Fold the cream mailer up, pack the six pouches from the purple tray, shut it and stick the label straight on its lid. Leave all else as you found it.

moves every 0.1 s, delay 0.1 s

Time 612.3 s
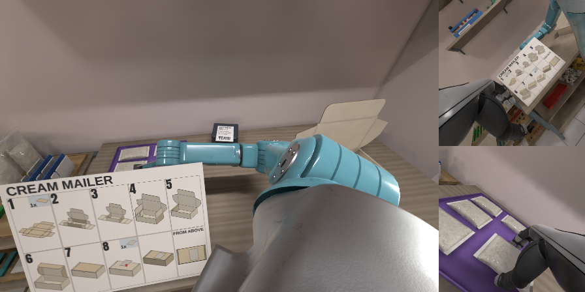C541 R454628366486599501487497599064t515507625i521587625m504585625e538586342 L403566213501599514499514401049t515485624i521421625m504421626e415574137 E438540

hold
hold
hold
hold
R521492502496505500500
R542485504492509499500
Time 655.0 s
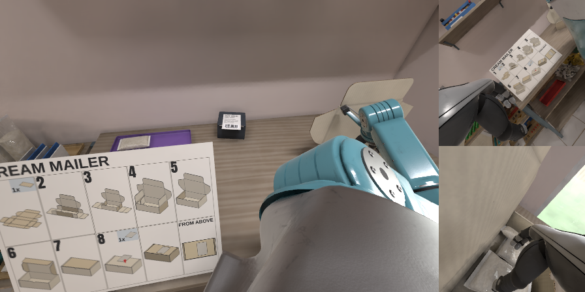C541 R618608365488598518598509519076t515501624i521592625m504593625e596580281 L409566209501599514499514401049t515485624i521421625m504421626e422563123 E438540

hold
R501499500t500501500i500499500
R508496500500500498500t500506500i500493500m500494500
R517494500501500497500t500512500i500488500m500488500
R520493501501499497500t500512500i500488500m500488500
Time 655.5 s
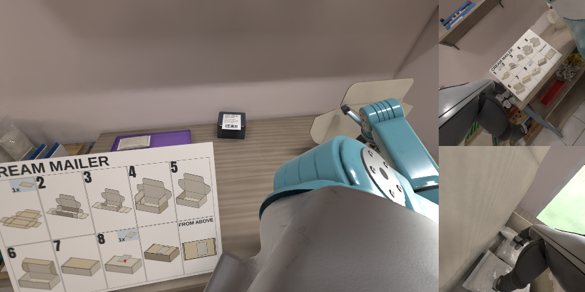C541 R620607364489598518598507519069t515504624i521588625m504589625e596580281 L409566209501599514499514401049t515485624i521421625m504421626e422563123 E438540

R520494501501499497500t500511500i500488500m500488500
R519496502501500497500t500510500i500488500m500488500
R518498502501500497500t500510500i500488500m500488500
R518500503501500497500t500509500i500488500m500488500
R518501503501500497500t500510500i500488500m500488500
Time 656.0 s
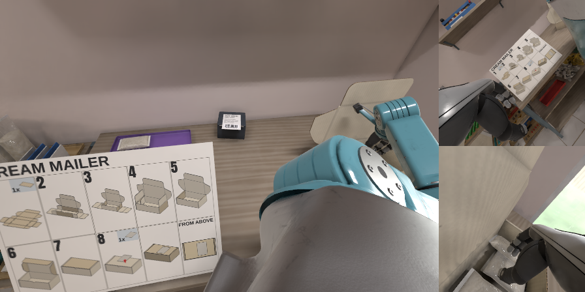C541 R630605365494598519598502520033t515521624i521569625m504570626e598577281 L409566209501599514499514401049t515485624i521421625m504421626e422563123 E438540

R517501504501500497500t500510500m500489500
R516501504501500497500t500511500i500494500m500494500
R514503503t500503499i500496499m500498499
R512505502501500498500t501514495i500488496m500494497
R508506502t500503500i500499500m500499500
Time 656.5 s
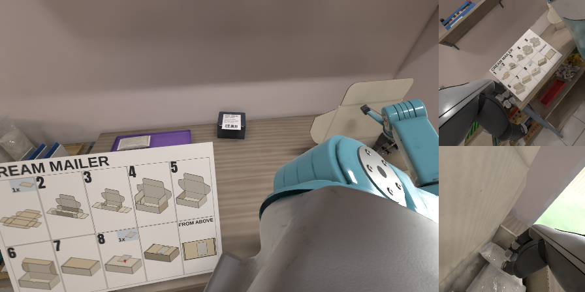C541 R639606367498598520598498520009t515533624i521556625m504558625e598576282 L409566209501599514499514401049t515485624i521421625m504421626e422563123 E438540

R505508501t501509498i500496499m500497499
R504509501t502518492i499490495m500494497
R503509500t499497501i500503501m500501501
R501508500t500505499i500497499m500499500
R500508499t500494503i501504501m500505502
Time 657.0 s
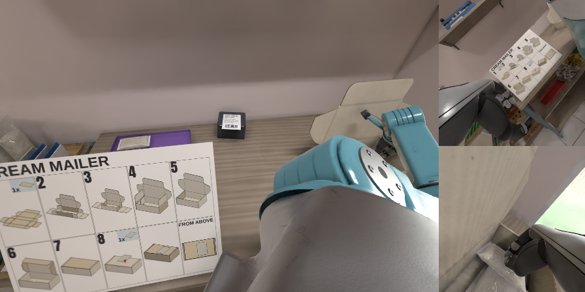C541 R642610368499598521598497520000t515542622i521553624m504553624e597578283 L409566209501599514499514401049t515485624i521421625m504421626e422563123 E438540

R499509499t500495502i500503501m500503501
R498509499t500494502i500503501e500501498
R496507499t500495502
R494504497t500498500
R493503496
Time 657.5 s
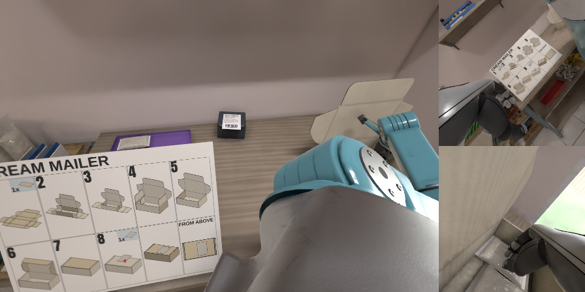C541 R640614367499598521598496520005t515536625i521556625m504557625e597579282 L409565209501599514499514401049t515485624i521421625m504421626e422562123 E438540

R492502495
R492501496t500501500
R493501496
R496501498
R498500499
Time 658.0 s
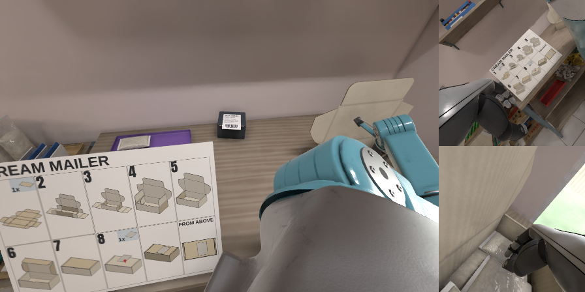C541 R637614365499598521598496520005t515537624i521556625m504557625e596580279 L409566209501599514499514401049t515485624i521421625m504421626e422562123 E438540

Rm500500501
hold
R500499500
R498496500
R496491499m500500499
R495488498
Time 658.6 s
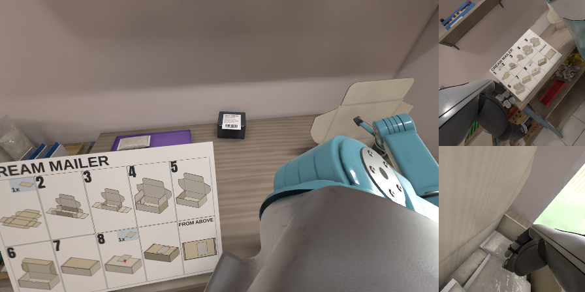C541 R636613364499598521598496520004t515537624i521556625m504557626e596580278 L409565209501599514499514401049t515485624i521421625m504421626e422562123 E438540

R495488498
R495489498
R495490498
R497494499
hold
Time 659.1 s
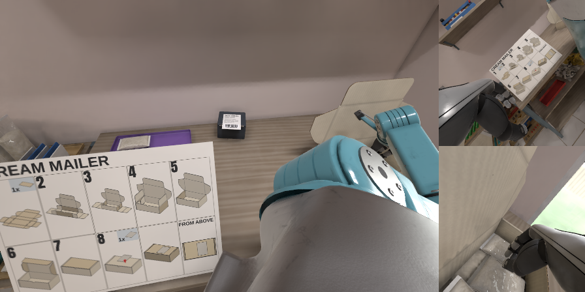C541 R633607363499598521598496520004t515537624i521556625m504557625e597579278 L409566209501599514499514401049t515485624i521421625m504421626e422562123 E438540

hold
hold
R507504505
R514508509
R516510511
R515510510
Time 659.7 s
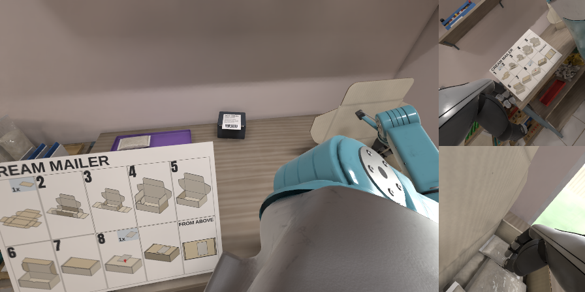C541 R636609365499598521598497520004t515537624i521556625m504557625e597578280 L409566209501599514499514401049t515485624i521421625m504421626e422562123 E438540

R511510507
R507510504
R504510502
R502509501
hold
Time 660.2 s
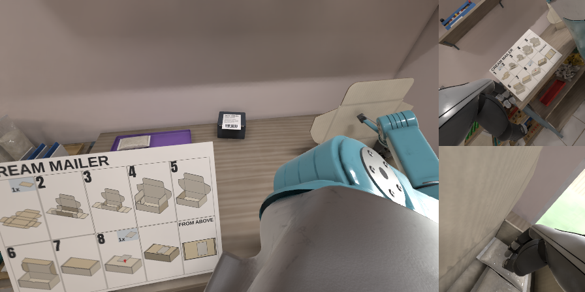C541 R641614369499598521598497520004t515537624i521556625m504556625e597579284 L409566209501599514499514401049t515485624i521421625m504421626e422562123 E438540

Rm500502502
hold
hold
R496504497m500503503
R493504496
R492504495m499503502
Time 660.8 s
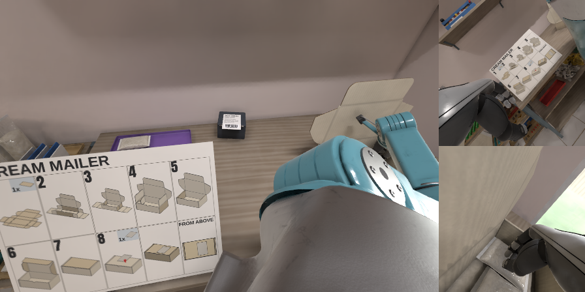C541 R641614369500598521598496521004t515537624i521556625m504557625e597579283 L409566209501599514499514401049t515485624i521421625m504421626e422562123 E438540

R492504494
R493502494
R493499495m500500501
R490496494 L500500500
R486493491m500499500
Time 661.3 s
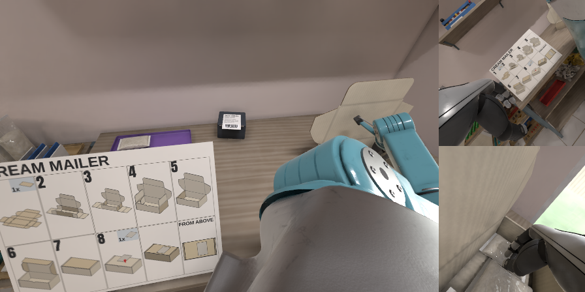C541 R637613366500598521598496520005t515537624i521556625m504559627e596580280 L409565209501599514499514401049t515485624i521421625m504421626e422562123 E438540

R481494488m500498499e500499486
R477497486e498502485
R479501487
R483505490
R489508494
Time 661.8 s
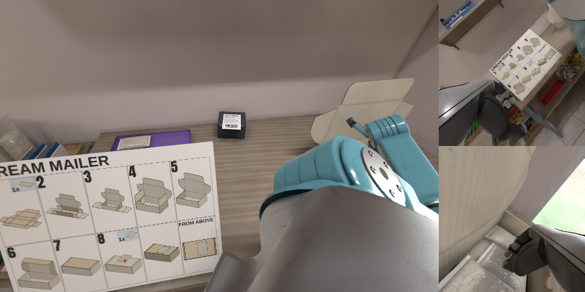C541 R627612360500598521598496520005t515537624i521556625m504557626e595582273 L409566209501599514499514401049t515485624i521421625m504421626e422562123 E438540

R495509498
R497507503
R497504507m500501500
R497504509
R499502509
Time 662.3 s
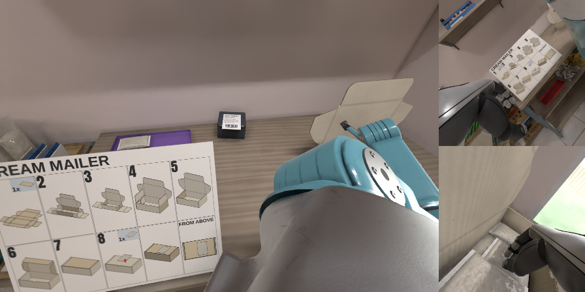C541 R624614360500598521598496520004t515537624i521556625m504555624e593584273 L409566209501599514499514401049t515485624i521421625m504421626e422562123 E438540

R502494506m500503502
R506486503m500504502
R508481501m500501501
R507481500
R504488500m500499500
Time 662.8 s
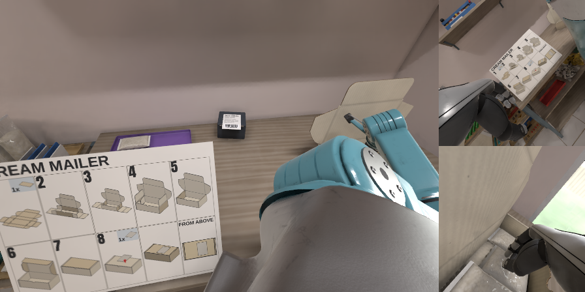C541 R626608362499598521598496520005t515537624i521556625m504558626e595582276 L409566209501599514499514401049t515485624i521421625m504421626e422562123 E438540

hold
hold
hold
R500500500
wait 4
Rt503501500i500504501
Rt524508498i502525503m500511504
Rt543526486i504556494m499542506
Rt545542470i505571479m500574493
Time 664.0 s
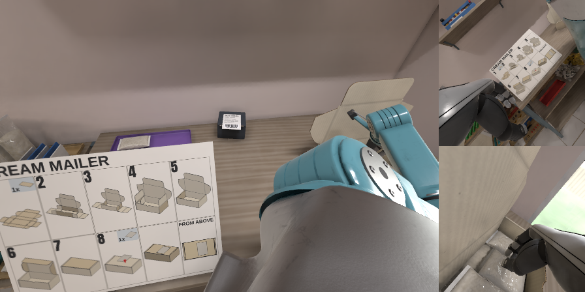C541 R627606362499598521598496520008t522539624i521564627m504559627e596580276 L409566209501599514499514401049t515485624i521421625m504421626e422562123 E438540

Rt524551459i503556473m501578475
Rt499544462i502531478m501553471
Rt489528476m501523482
Rt492510492i501506495m500503497
Rt496498504i501496504m500482513
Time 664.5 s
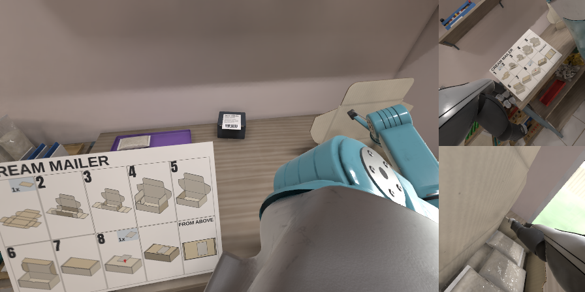C541 R627606362499598521598496520032t564597579i526638602m504648607e596580276 L409566209501599514499514401049t515485624i521421625m504421626e422562123 E438540

Rt494489514i502487512m500426519
Rt486483517i502475519m501396483
Rt478481514i502479514m501416448
Rt481487506m501462445
Ri500490504
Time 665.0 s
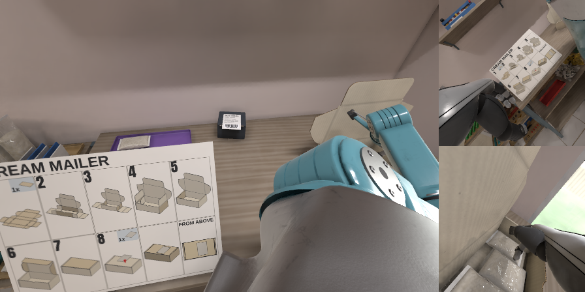C541 R627606362499598521598496520000t544586593i529620617m505545597e596580276 L409566209501599514499514401049t515485624i521421625m504421626e422562123 E438540

Rt497497501
Rt500497501m500501494
R504503499499500500500t500498500
R512508497498501500500
R518513496
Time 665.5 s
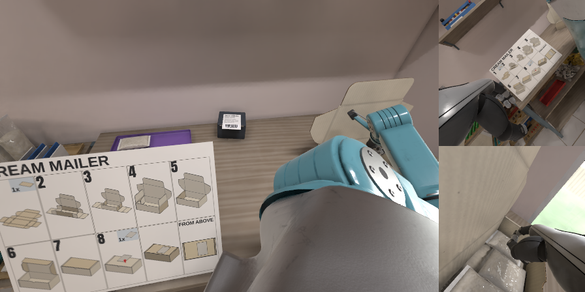C541 R627607362499598520598497520000t533578595i529610621m505540565e596580276 L409566209501599514499514401049t515485624i521421625m504421626e422562123 E438540

R519515496498500499500
R516516497
R510515499
R505514500
R502512500e499501500
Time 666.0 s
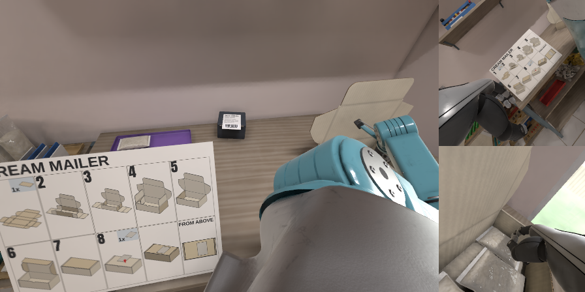C541 R636615360500598517598497520000t533578594i529610621m505540564e595581276 L409566209501599514499514401049t515485624i521421625m504421626e422562123 E438540

R500510500
R499507500
R497507499i499499501
R495507499
R494507498i499498502
